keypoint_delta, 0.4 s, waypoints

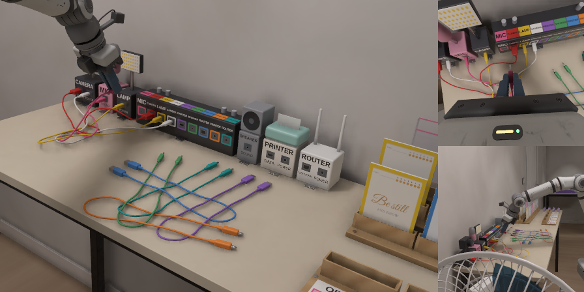R -226 377 1138, 31 88 36, 76 0 -65, 9. Camera 508, 3 41 91, 100 -8 0

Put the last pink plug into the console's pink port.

R525572537494500499484500515
